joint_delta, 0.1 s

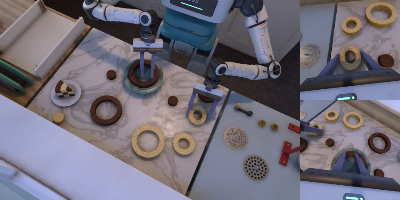R joints 69 39 -67 132 -125 92 60, 445 -82 981, 50 22 -84, 40 -92 0, 36. L joints 38 43 -46 124 -149 94 57, 500 212 891, 54 4 -84, 6 -100 0, 88. Torso joints 366. Base. Camera 980 111 1914, -40 -13 -91, -39 92 4

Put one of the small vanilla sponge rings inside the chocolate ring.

R500500500500500500501500 L500500500500500500500495 B500500500
